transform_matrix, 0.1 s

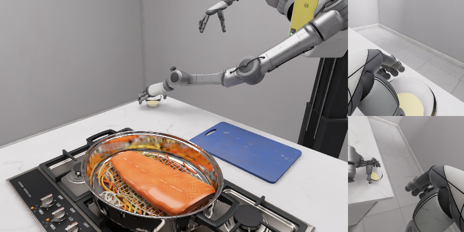R 499 -204 374, 0 0 -100, 100 0 0, 104, tips 9 -10 133, 25 112 135, 7 113 135, -11 113 131. L 828 -81 33, 15 -62 -77, -97 -24 0, 104, tips 8 17 129, 24 -120 131, 7 -121 130, -12 -122 126. Camera 746 1274 578, -2 -90 -44, -100 2 1
right matrix: 0.000 1.000 -0.002 0.499 1.000 0.000 0.000 -0.204 0.000 -0.002 -1.000 0.374; gripper: 0.104; thumb: 0.009 -0.010 0.133; index: 0.025 0.112 0.135; middle: 0.007 0.113 0.135; ring: -0.011 0.113 0.131
left matrix: 0.182 -0.971 0.152 0.828 -0.746 -0.237 -0.622 -0.081 0.641 -0.001 -0.768 0.033; gripper: 0.104; thumb: 0.008 0.017 0.129; index: 0.024 -0.120 0.131; middle: 0.007 -0.121 0.130; ring: -0.012 -0.122 0.126

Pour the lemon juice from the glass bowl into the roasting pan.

right matrix: 0.000 1.000 -0.001 0.499 1.000 0.000 -0.001 -0.203 -0.001 -0.001 -1.000 0.374
left matrix: 0.185 -0.970 0.157 0.829 -0.746 -0.242 -0.620 -0.083 0.640 -0.003 -0.769 0.030; gripper: 0.103; thumb: 0.008 0.019 0.128; index: 0.024 -0.121 0.130; middle: 0.006 -0.121 0.130
